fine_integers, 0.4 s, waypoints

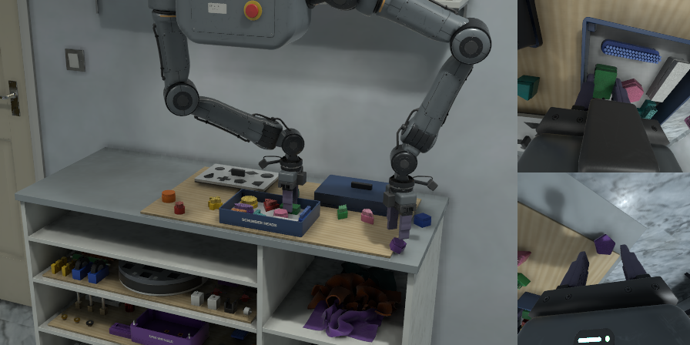R 131 -407 69, 0 0 -100, -76 -65 0, 59. L 239 -46 41, 0 0 -100, -100 0 0, 35. Base. Camera -1766 -760 928, 87 36 -34, 38 -92 1
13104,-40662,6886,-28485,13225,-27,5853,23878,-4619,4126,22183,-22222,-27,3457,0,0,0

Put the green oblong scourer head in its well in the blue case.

13158,-40878,6873,-28266,13123,184,5853,23838,-4609,4759,22176,-22219,10,4957,2,-2,0
